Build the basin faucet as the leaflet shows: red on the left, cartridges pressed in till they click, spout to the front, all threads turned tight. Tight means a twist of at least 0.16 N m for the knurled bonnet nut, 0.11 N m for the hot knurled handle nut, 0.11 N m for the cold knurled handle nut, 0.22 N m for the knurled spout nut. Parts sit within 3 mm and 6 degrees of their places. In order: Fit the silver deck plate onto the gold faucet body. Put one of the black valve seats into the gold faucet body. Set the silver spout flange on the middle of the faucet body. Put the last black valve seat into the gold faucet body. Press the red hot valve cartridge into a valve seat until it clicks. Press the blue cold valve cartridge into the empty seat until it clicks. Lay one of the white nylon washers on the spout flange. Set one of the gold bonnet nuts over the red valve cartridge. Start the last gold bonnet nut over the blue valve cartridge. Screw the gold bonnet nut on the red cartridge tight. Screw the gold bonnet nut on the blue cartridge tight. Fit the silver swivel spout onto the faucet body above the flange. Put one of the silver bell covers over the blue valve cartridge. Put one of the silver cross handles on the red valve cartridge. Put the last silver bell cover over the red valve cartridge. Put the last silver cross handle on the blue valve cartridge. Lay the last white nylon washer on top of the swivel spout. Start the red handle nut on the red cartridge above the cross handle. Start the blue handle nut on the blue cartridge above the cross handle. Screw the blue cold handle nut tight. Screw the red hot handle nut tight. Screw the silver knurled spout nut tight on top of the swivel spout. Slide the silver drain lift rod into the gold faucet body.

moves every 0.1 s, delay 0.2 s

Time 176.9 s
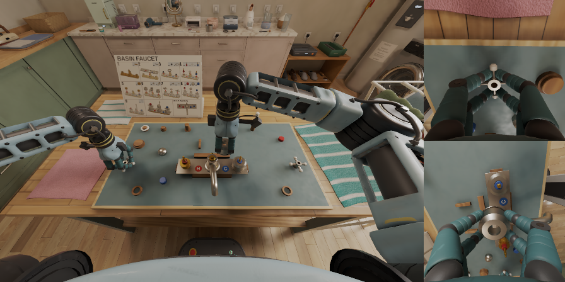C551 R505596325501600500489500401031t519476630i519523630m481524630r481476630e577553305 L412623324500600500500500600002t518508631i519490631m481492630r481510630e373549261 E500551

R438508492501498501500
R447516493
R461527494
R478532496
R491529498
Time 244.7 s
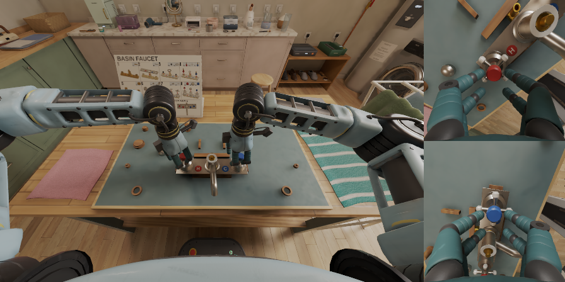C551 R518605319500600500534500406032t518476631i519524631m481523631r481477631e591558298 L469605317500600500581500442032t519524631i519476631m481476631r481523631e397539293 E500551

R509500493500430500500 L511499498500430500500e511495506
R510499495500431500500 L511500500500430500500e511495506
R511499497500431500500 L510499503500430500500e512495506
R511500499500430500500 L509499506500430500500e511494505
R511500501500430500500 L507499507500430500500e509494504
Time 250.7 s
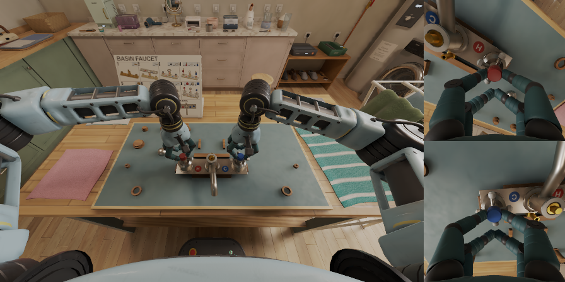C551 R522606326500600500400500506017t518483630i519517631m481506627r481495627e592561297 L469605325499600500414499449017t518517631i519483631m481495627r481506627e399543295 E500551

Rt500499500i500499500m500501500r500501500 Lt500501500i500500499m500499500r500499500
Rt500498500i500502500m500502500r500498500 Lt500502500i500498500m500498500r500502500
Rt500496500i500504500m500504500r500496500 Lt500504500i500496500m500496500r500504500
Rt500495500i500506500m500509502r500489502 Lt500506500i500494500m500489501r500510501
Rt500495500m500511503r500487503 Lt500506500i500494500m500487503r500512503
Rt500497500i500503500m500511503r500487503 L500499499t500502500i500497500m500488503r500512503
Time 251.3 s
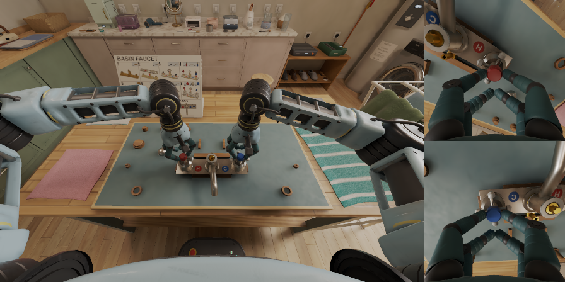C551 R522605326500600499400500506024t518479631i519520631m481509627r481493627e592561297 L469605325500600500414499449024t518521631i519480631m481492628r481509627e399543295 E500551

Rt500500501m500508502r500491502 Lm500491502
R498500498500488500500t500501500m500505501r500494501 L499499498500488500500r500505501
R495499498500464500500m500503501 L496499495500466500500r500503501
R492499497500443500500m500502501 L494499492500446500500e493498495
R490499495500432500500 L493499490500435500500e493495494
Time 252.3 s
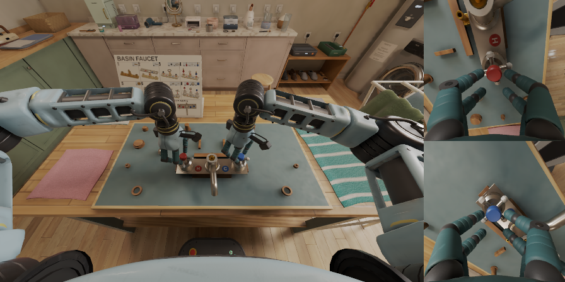C551 R518605324500600499439500420031t518476631i519523631m481523631r481477630e590560299 L467605322500600500490500400031t518524631i519476631m481477631r481523631e397542293 E500551

R501499488500427500500e505495498 L506499490500430500500
R504499489500427501500 L508499492500430500500
R506499489500428501500 L510499494500431500500
R508500491500428500500 L511500495500431500500e510493505
R510500492500427500500 L512500497500431500500
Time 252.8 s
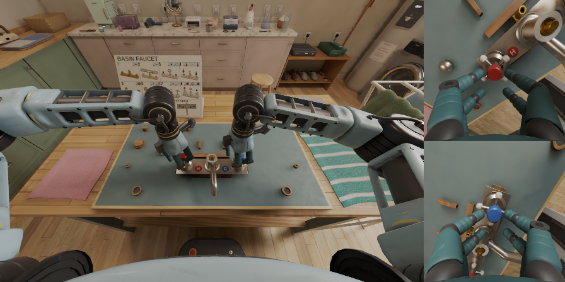C551 R518605319500600500552500415031t518476631i519523631m481523631r481476631e591558298 L469605317500600500586500450031t518524631i519476631m481477631r481523631e397540293 E500551

R511499494500427500500 L511499500500430500500
R512499497500427500500 L510499502500430500500
R511499500500427500500 L509499504500430500500e513493506
R511499502500427500500 L508499506500431500500
R510499504500427500500 L507499508500431500500
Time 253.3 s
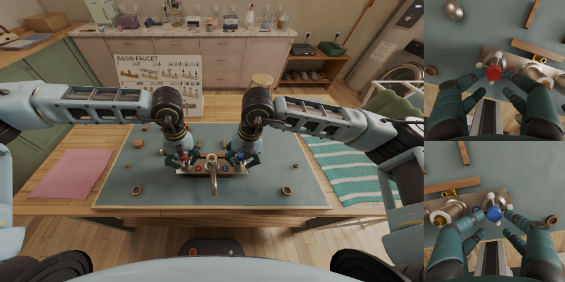C551 R522605317500600501600500506031t518476631i519523631m481523631r481476631e596558295 L473605317500600500587500549031t518524631i519476631m481477631r481523631e402537295 E500551

R509500506500428500500 L505500509500431500500
R507500508500428500500 L503500509500431500500
R505499510500427500500 L500499510500431500500e506493501
R502499510500427500500e498496502 L498499509500430500500e505492500
R500499511500427500500e496496503 L496499509500430500500e503492499
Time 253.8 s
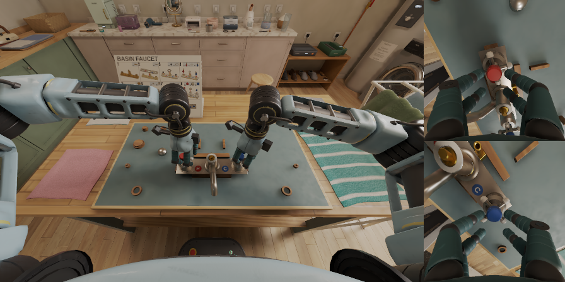C551 R526605319499600500541500591031t518476631i519523631m481523631r481476631e598558293 L476605321500600500503500600031t518524631i519476631m481477631r481523631e405534297 E500551

R498499508500440500500t500511501i500488500m500488500r500513500e496497504 L494499508500431500500e501492498
R498499505500463500500 L492499507500431501500e500494498
Rt500511500r500508500 L492499505500443500500t500488500i500512500m500511501r500488500e498495497
Rt500508496i500487495m500489495r500511495 L495499502500465500500
Rt500519489i500470483m500475485r500525484 Lt500489500i500511500m500511500
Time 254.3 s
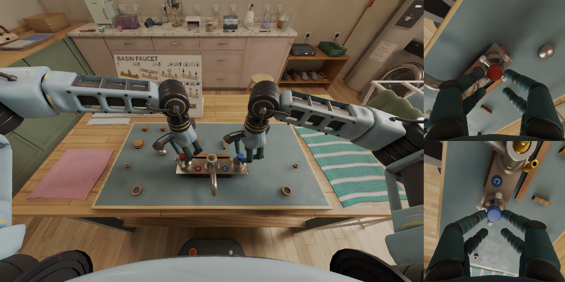C551 R526605323500600499461500592021t518482632i519518632m481516632r481484632e597557294 L474605325500600500421500562031t518524631i519476631m481477631r481523631e406531296 E500551

Rt500524485i500462475m500470478r500531478 Lt500493496i500512494m500510495r500490495
Rt500525486i500462475r500526481 Lt500481489i500530483m500524485r500476485
Rt500529484i500459470m500472478r500528478 Lt500474484i500539473m500531477r500469477
R501498497500512500500t500529484i500458469m500471477r500529477 L502500497500513500500t501473484i500540472m500527479r500473479
R502498493500534500500t500529483i500458468r500529476 L505499495500535500500t501472484i500541470m500527479r500473479
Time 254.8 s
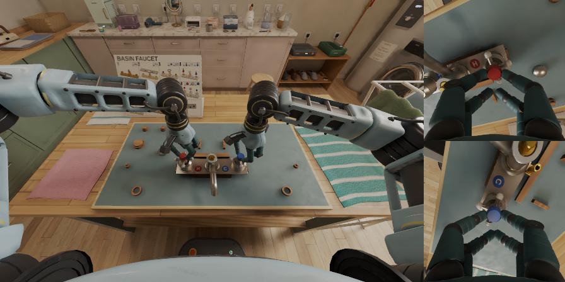C551 R526605323500600499457500590017t518482630i519516631m481505626r481495627e597557294 L473605326500600500406500535019t518518631i519482631m481493628r481507627e405531295 E500551

R502498490501554500500 L507498492500555500500i500542470m500527479r500473479
R500498488501564500500 L507498490500567500500i500542469
R498498488500568500500t500529484 L506498488500571500500
R496498488500569500500 L503498487500573500500e499505501
R494498489500569500500 L501498487500573500500e497504500
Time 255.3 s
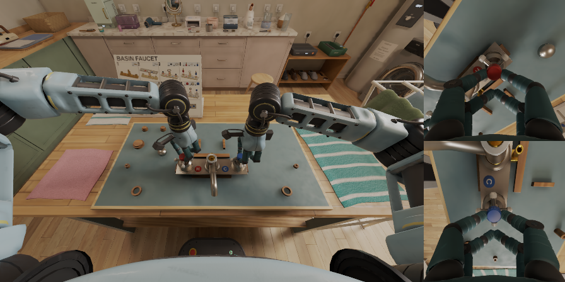C551 R526605320500600500517500599017t518483630i519516631m481505626r481495626e597558293 L475605324500600500445500584017t519516629i519483631m481495626r481505626e405533296 E500551

R492498491500569500500 L498498487500572500500e496504499
R490498493500569500500 L495498488500572500500
R489498494501569500500 L493498489500572500500
R489498497501569500500e492498506 L491498490500573500500
R489498499501569500500 L490498492500573500500
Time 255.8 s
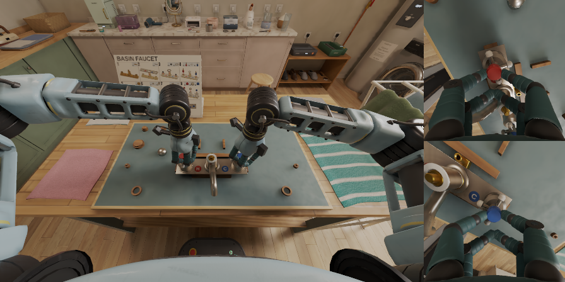C551 R523605317500600500593500537017t518483630i519516631m481505626r481495626e595558295 L475605319500600500547500588017t519516629i519483631m481495626r481505626e403536296 E500551

R489498501501569500500 L489498494500572500500
R490498503500569500500 L488497497501572500500e490504494
R491498505500569500500 L488497499501572500500e490503494
R493498507501569500500 L488497502501572500500e490503494
R494498508501569500500 L489497505500572500500e493504496
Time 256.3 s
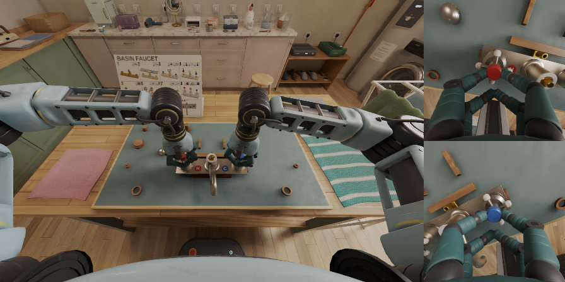C551 R519605317501600500585500448017t518483630i519516631m481505626r481495626e592558297 L472605316500600500599500511017t519516629i519483631m481495626r481505626e400538294 E500551

R496498510501569500500 L491497507501572500500e495505497
R499498510501569500500 L493497508501573500500t499473485i501542468e498505499
R501498510501569500500t501528485i500457467 L495497510501573500500e499504500
R502498509501563500500 L497497509501566500500
R504498507500553500500 L499497507501554500500
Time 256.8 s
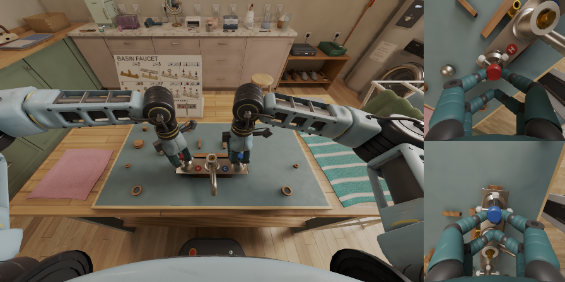C551 R517605321500600500500500400017t518483630i519517631m481505626r481495626e590559299 L467606318500600499558499419017t519516629i519483631m481495626r481505626e396540292 E500551

R505497504500539500500 L501497505501540500500
R505497502500528500500 L502497503500528500500i501543468
R504497500500519499500 L504497501500519499500t500474486i501542468
R506497497500512499500 L505496499501512499500t500474486i501541469
R509498494499507499500i500466474 L506496498501507500500i501537472
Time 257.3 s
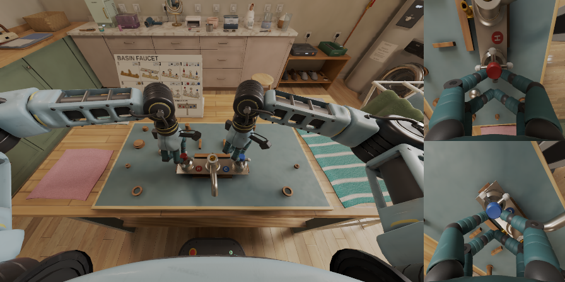C551 R518605325500600500431500428009t518487628i519512629m481505626r481495626e591559298 L467606322499600499484499401013t518515629i519486629m481495626r481505626e398542292 E500551

Rt501520489i500469477m500468475r500532475 Li501537472
Ri500469476 Li501537472
Rt501493506i500507506m500507505r500494505 Li501537472
Rt501494504i500502502m500502502r500498502 Li501537472
R509503493t501506498i500485493m500484492r500516492 Li501537472
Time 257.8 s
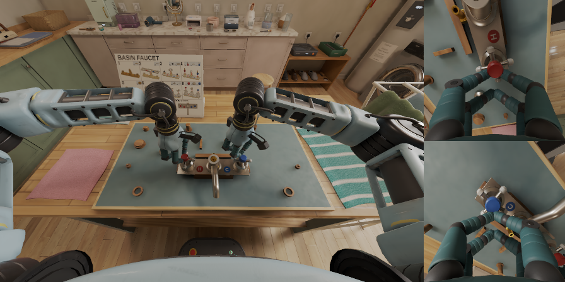C551 R519604325500600500424500435000t518495626i519505626m481504627r481495627e592559298 L467606321500600499475499403013t519516629i519487629m481495626r481505626e399542292 E500551

R504500498500500500500t501517490i500470479m500468478r500532478 L504498498i501537472
Rt501518490i500469478m500468477r500532477 Li502537472
L504498498500500500500i502537472
Rt501517490 Li502537472
R502500498500500500500 L502499499i502537472
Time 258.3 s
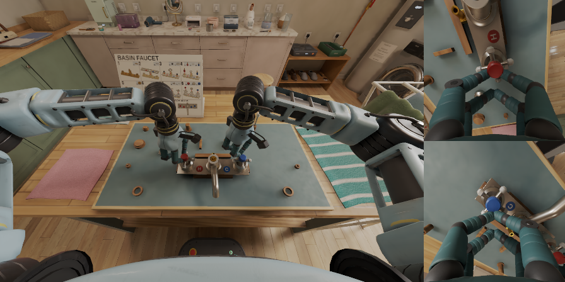C551 R518603326500600500424500435000t518495627i519505628m481505628r481495628e590559299 L467606322499600500475500403013t519516629i519487629m481495626r481505626e398542292 E500551

Li502537472
Rm500471478r500530478
R503500498t501516490i500471478r500529478 Lm500526478r500474478
R501500499500500500500t501515490m500472478 L501499499m500525479r500475479
Ri500473479m500473478r500528478
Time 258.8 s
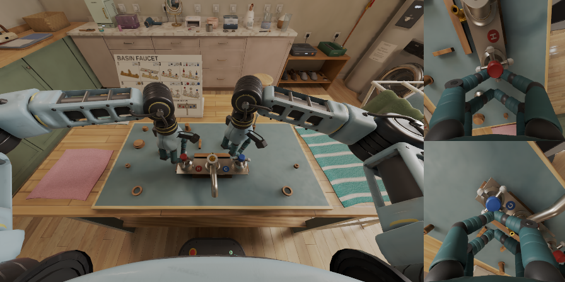C551 R517603326500600500423500436000t518495627i519505628m481505628r481495628e589559299 L466606322499600499475499403012t519516629i519487629m481495626r481505626e397543292 E500551

Rt500514490r500527478 Lm500524479r500476479
R502500498t500513490i500474479m500474478r500526478 L502499499m500523479r500477479
Ri500475479m500475478 Lm500522480r500478480
Rt500510492i500479482m500478481r500522481 Lt500485493i500523487m500511491r500490491
Rt500498499i500495494m500494493r500507493 Lt500499500i500502500m500495501r500505501
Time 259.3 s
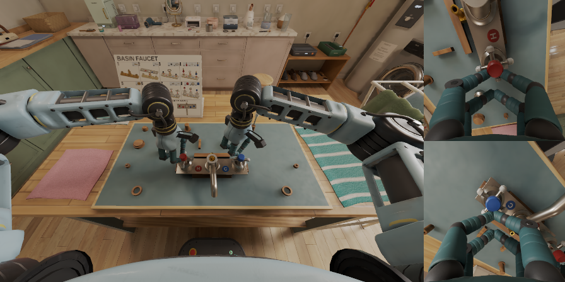C551 R517604327500600500423500436000t518494626i519504627m481505627r481495627e588559300 L465606322499600499475499403012t519515629i519487629m481495624r481505624e396543292 E500551

Rt500483504i500516503m500516503r500484503 Lt500502500i500498500m500491502r500509502
Rt500476506i500526506m500526506r500474506 Lt500504500i500496500m500489502r500510502
R501498498t500481505i500527506m500524506 Lm500493502r500507502
Rt500491502i500517503m500515503r500485503 Lm500497501r500503501
Rt501499501i500505501m500505501r500495501 Lt500499500m500501500r500499500
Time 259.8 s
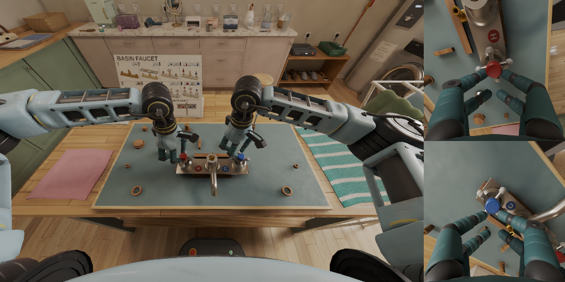C551 R517604326500600500423500436026t518476630i519518630m481519629r481481630e588559299 L465606323500600500475499403020t519518629i519482630m481487625r481513625e396543292 E500551

Rt501502500i500498500m500499500r500501500 Lt500499500m500502500r500498500
Rr500502500 Lm500503500
Rt500502500i500497500m500497500r500503500 Li500502499r500498500
Rt500502500 Lm500502500r500498500
Ri500498500m500498500r500502500
Rr500502500 Lm500501500
Rt500501500m500499500 Li500503499m500501500r500499500
Ri500499500m500499500
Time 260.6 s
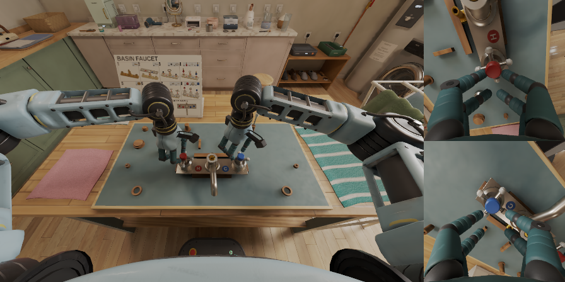C551 R517604326500600500423500436033t519476631i519525631m481525631r481475631e588559300 L465606322500600499475499403021t519519629i519481629m481489625r481510625e396543292 E500551

Rm500499500 Lm500501500r500498500
Rm500499500r500501500 Lm500501500
Rt500501500i500499500m500499500
R501500498500499500500m500499500 Li500504499
R501500498499497499500
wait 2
R501499499
Li500504499
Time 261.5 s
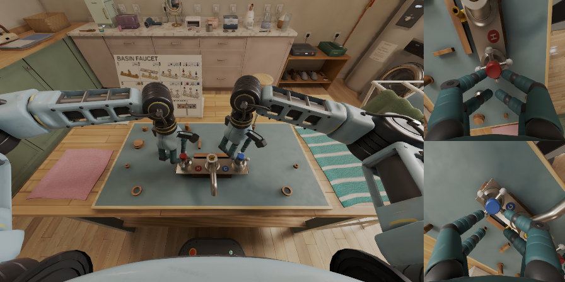C551 R517604326501600499425500434031t519477631i519524631m481524631r481476631e588559300 L465606322500600499475499403021t519519629i519482629m481490625r481509625e396543292 E500551

hold
Rt500497500i500502500m500502500r500498500 Lt500504501i500500499m500494502r500507502
Lt500508501i500494500m500487504r500514504
Lt500509502i500491501m500485505r500516505
Li500490501m500487504r500513504
Li500493501m500491502r500509502
Lt500502500
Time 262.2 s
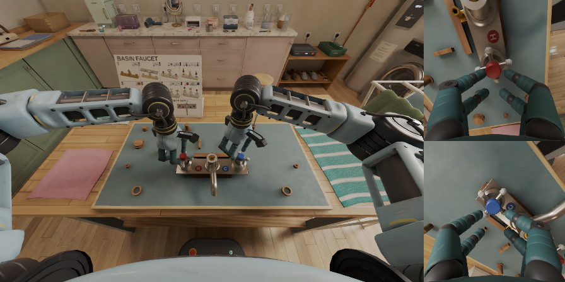C551 R517603326501600499425500434036t519474631i519526631m481526631r481474631e588559300 L465606322500600499475499403034t519526631i519476630m481479629r481521629e396543292 E500551

R500500499 Li500499501r500503501
Lr500502501
Lm500499501
hold
R501500498
R506503495 L504497499
R511507490 L508495498
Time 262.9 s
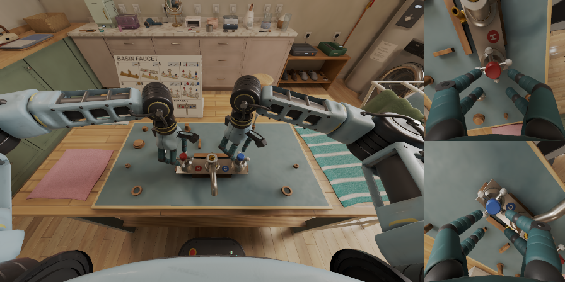C551 R517604326501600499425500434036t519474631i519526631m481526631r481474631e588559300 L465606323500600499475499403042t519529631i519471631m481471631r481529631e396543292 E500551

R512508489 L510494498
R510506490500498500500 L508495498500498500500
R504503492500481500500 L505497496500481500500
R499501492500461500500 L502498493500461499500
R496500491500446500500 L501499490501446500500
